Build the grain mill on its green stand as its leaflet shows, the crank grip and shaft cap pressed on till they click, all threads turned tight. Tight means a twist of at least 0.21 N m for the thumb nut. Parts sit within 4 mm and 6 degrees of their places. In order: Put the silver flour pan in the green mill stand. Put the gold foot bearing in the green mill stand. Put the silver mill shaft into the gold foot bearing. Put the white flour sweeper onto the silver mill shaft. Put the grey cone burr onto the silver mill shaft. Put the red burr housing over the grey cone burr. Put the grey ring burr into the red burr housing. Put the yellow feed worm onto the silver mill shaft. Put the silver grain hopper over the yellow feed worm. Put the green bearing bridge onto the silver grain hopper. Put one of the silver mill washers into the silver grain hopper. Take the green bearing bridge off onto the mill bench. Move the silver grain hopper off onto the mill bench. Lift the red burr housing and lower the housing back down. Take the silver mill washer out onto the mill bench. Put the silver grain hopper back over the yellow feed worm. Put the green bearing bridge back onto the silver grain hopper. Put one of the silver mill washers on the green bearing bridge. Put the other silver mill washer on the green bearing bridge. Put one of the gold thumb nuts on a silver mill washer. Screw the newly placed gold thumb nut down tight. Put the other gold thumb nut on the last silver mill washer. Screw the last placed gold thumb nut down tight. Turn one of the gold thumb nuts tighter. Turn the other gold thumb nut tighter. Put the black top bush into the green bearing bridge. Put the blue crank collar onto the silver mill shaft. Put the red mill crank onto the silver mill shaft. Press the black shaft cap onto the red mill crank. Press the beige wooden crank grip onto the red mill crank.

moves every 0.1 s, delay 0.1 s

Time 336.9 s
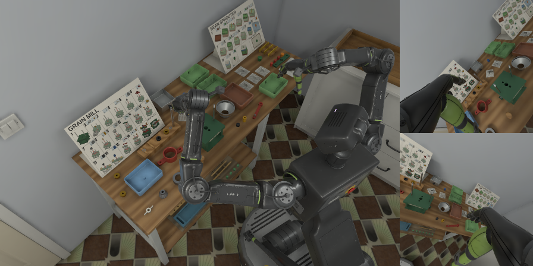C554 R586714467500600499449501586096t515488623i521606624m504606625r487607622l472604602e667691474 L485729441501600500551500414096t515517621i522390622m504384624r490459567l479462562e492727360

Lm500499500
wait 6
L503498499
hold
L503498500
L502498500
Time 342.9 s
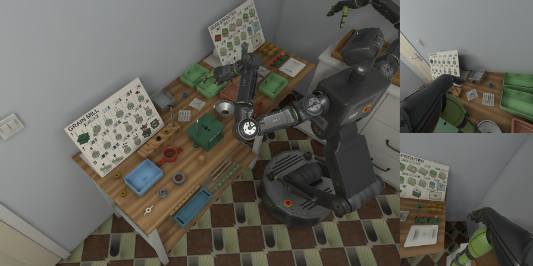C554 R680742617476597491466501594096t515488623i521606624m504606625r487607622l472604602e764734576 L519756516488595529599511504096t514518621i522389622m504382623r490459567l479462562e543746432

B501499500
B502498500
B502497500
B502496500
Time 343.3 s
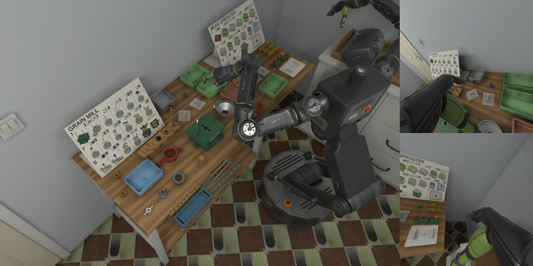C554 R680741616476597491466500594096t515488623i521606624m504606625r487607622l472604602e764734577 L519756516488595530599511504096t514518621i522389622m504382623r490459567l479462562e543746433

B503496500
B504495499
B504495499
B504494500
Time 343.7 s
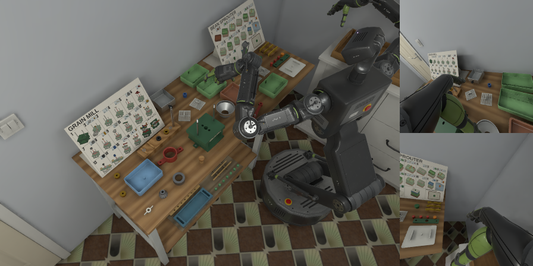C554 R682741619476597491466500594096t515488623i521606624m504606625r487607622l472604602e765734579 L521756518488595530599511504096t514518621i522389622m504382623r490459567l479462562e544746436

B504493500
B505493500
B505493500
B506492500
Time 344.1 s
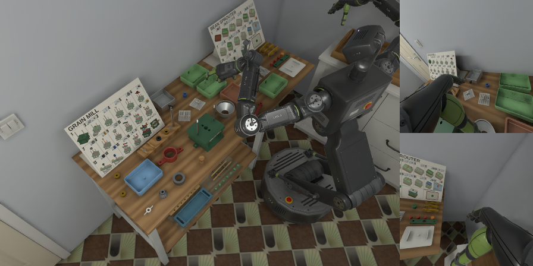C554 R683741622476597491466500594096t515488623i521606624m504606625r487607622l472604602e767734581 L522755521488595530599511504096t514518621i522389622m504382623r490459567l479462562e545746439

B506491500
B506492500
B506492500
B506491500
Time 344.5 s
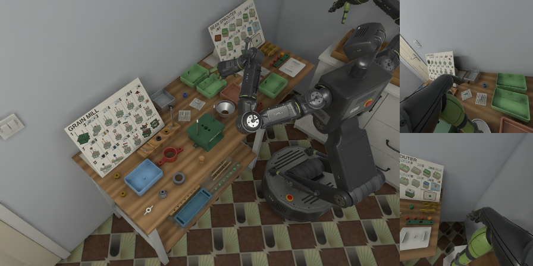C554 R685742626476597491466500594096t515488623i521606624m504606625r487607622l472604602e768734585 L524756525488595530599511504096t514518621i522389622m504382623r490459567l479462562e547746443

B506491500
B506491500
B506491499
B506491499
